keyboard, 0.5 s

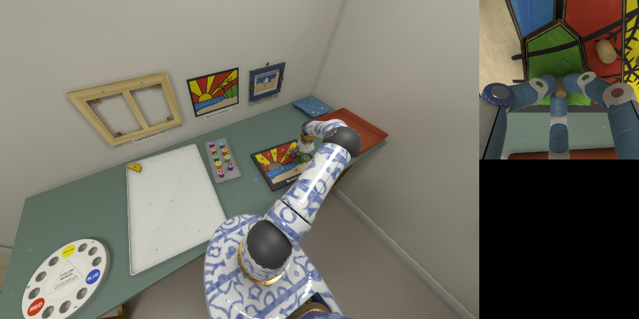R 375 755 642, 18 97 14, 4 -15 99, 8, tips 0 -11 146, 11 6 146, -11 6 147. Base. Head -29 51. Camera 800, 0 78 63, 100 0 0

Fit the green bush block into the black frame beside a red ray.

> f1 thumb -1 -4 2 index 14 4 7 middle -11 3 5
